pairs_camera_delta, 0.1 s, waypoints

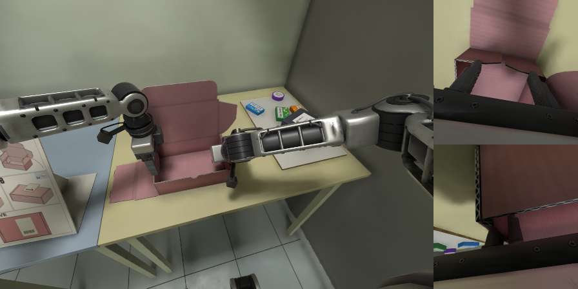R 26 33 609, -13 12 98, -98 16 -15, 8. L -188 46 540, 0 68 73, -22 -71 67, 78. Base. Head -10 47. Camera 502, 0 -68 -73

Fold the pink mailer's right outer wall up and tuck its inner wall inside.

R: position x=+2 y=+2 z=+3 rotation rx=-1.5 ry=+0.4 rz=-0.3 grip=-4 | L: position x=-1 y=+10 z=+8 rotation rx=-1.8 ry=+0.5 rz=+0.2 grip=+1 | base forward=-1 left=+0 turn_left=+0.0 | head pan=-0.8 tilt=-0.2
